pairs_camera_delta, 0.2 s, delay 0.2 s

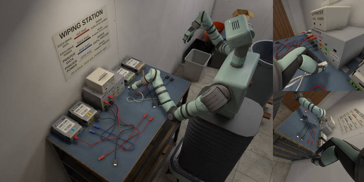R 366 -363 1613, -9 58 81, -85 38 -37, 8, tips 13 25 105, 13 54 105, 5 36 62. L -42 -18 1511, -46 23 85, 66 -55 51, 2, tips 14 -27 105, 14 -47 105, 6 -37 53. Base. Camera 1132, 0 -70 -71

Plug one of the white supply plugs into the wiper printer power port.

R: position x=+0 y=+0 z=+0 grip=+1 thumb thumb_x=+0 thumb_y=+0 thumb_z=+0 index index_x=+0 index_y=+1 index_z=+0 middle middle_x=+0 middle_y=+0 middle_z=+0 | L: position x=-27 y=+14 z=+21 rotation rx=-0.1 ry=-5.5 rz=-5.4 grip=-2 thumb thumb_x=+0 thumb_y=-13 thumb_z=-4 index index_x=+2 index_y=+13 index_z=-5 middle middle_x=+0 middle_y=+0 middle_z=+1
